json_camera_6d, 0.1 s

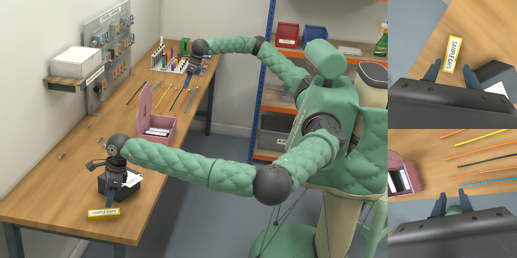R -41 -226 2208, -34 88 32, 11 -30 95, 30. L -295 239 1472, -26 87 41, -22 -47 86, 53. Base. Camera 990, 6 -88 -46
{"right": {"position": [-0.041, -0.226, 2.208], "rotation": [-0.932, -0.361, -0.004, 0.111, -0.297, 0.948], "gripper": 0.030}, "left": {"position": [-0.295, 0.239, 1.472], "rotation": [-0.939, -0.137, -0.315, -0.220, -0.465, 0.858], "gripper": 0.053}, "base": [0.000, 0.000, 0.000]}

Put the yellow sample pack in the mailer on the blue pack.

{"right": {"position": [-0.041, -0.226, 2.208], "rotation": [-0.932, -0.361, -0.004, 0.111, -0.296, 0.949], "gripper": 0.030}, "left": {"position": [-0.301, 0.260, 1.480], "rotation": [-0.943, -0.143, -0.299, -0.203, -0.466, 0.861], "gripper": 0.053}, "base": [0.000, 0.000, 0.000]}
